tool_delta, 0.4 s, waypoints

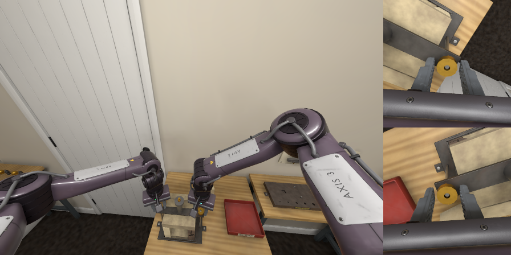R 43 636 313, 0 100 0, -95 0 32, 37. L -152 637 330, 0 100 0, -95 0 -31, 37. Base. Camera 817, 0 51 86, 100 0 0

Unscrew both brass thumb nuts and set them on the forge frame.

R500500500499500606500 L500500499500500606500 B500500500
